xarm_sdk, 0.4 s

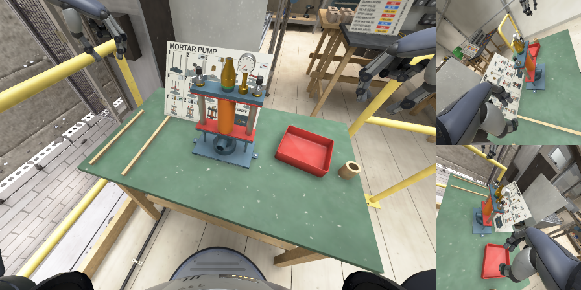R 377 -291 1088, -1 0 -100, 83 56 -1, 31, tips 15 24 124, 24 70 126, 7 70 125, -10 41 66, -21 39 59. L 562 275 1094, -1 0 -100, -35 94 0, 35, tips 15 -22 124, 24 -72 125, 6 -71 125, -10 -40 66, -21 -39 59. Base. Camera 127 1 1262, 64 0 -77, 0 -100 0
right.set_servo_cartesian([376.7, -291.4, 1087.7, -179.5, -0.1, 123.9])
right.set_gripper_position(278)
right.move_thumb(14.8, 23.5, 124.3)
right.move_index(23.9, 70.0, 125.5)
right.move_middle(6.6, 69.8, 124.9)
right.move_ring(-9.8, 40.7, 66.3)
right.move_little(-20.9, 39.1, 59.5)
left.set_servo_cartesian([562.1, 275.3, 1093.6, 179.9, -0.4, -159.5])
left.set_gripper_position(306)
left.move_thumb(15.0, -21.9, 124.3)
left.move_index(23.5, -71.5, 125.4)
left.move_middle(6.0, -71.5, 124.9)
left.move_ring(-9.8, -40.3, 65.7)
left.move_little(-21.4, -39.1, 59.3)
base.move(0.0, 0.0, 0.0)

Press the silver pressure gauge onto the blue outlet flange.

right.set_servo_cartesian([376.9, -292.0, 1087.8, -179.5, -0.2, 123.9])
right.set_gripper_position(280)
right.move_thumb(14.9, 23.6, 124.3)
right.move_ring(-9.8, 40.8, 66.5)
right.move_little(-21.3, 39.1, 59.0)
left.set_servo_cartesian([563.3, 279.3, 1093.4, 179.7, -0.3, -160.2])
left.set_gripper_position(311)
left.move_thumb(15.2, -22.0, 124.4)
left.move_index(23.5, -71.6, 125.4)
left.move_ring(-9.8, -40.5, 65.7)
left.move_little(-20.8, -39.5, 59.5)
base.move(-0.1, 0.0, 0.0)
